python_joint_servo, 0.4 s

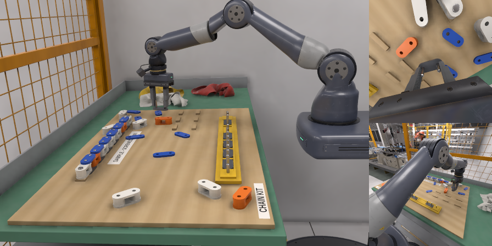R joints 15 65 38 0 77 -83, 679 -160 74, 0 0 -100, 93 -36 0, 44. Torso joints 505. Base. Camera 398 1256 422, 13 -95 -29, -99 -12 -5
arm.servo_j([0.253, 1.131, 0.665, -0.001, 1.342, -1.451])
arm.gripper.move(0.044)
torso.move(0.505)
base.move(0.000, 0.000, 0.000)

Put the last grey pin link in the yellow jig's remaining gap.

arm.servo_j([0.216, 0.926, 0.955, -0.002, 1.256, -1.204])
arm.gripper.move(0.035)
